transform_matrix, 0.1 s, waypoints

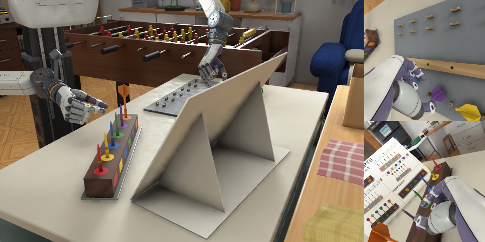R 446 -47 106, 62 73 -27, 76 -65 0, 7, tips 15 31 124, 15 63 126, 7 43 74, -10 40 66, -22 39 59. L 395 443 69, 45 20 -87, 28 89 35, 28, tips 15 -17 124, 16 -76 125, 6 -43 74, -10 -41 66, -21 -39 59. Base. Camera 1279 -425 448, -72 57 -40, 62 78 0
right matrix: 0.174 0.763 0.622 0.446 0.208 -0.646 0.734 -0.047 0.962 0.001 -0.271 0.106; gripper: 0.007; thumb: 0.015 0.031 0.124; index: 0.015 0.063 0.126; middle: 0.007 0.043 0.074; ring: -0.010 0.040 0.066; little: -0.022 0.039 0.059
left matrix: -0.847 0.282 0.450 0.395 0.403 0.893 0.199 0.443 -0.345 0.350 -0.871 0.069; gripper: 0.028; thumb: 0.015 -0.017 0.124; index: 0.016 -0.076 0.125; middle: 0.006 -0.043 0.074; ring: -0.010 -0.041 0.066; little: -0.021 -0.039 0.059
base: 0.000 0.000 0.000

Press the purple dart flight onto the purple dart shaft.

right matrix: 0.174 0.763 0.622 0.446 0.208 -0.646 0.734 -0.047 0.962 0.002 -0.272 0.106; gripper: 0.008; index: 0.016 0.063 0.126; middle: 0.006 0.043 0.073; ring: -0.010 0.040 0.065; little: -0.021 0.039 0.059
left matrix: -0.769 0.284 0.572 0.408 0.419 0.901 0.115 0.452 -0.482 0.328 -0.812 0.041; index: 0.015 -0.077 0.125; middle: 0.006 -0.044 0.073; little: -0.022 -0.039 0.058
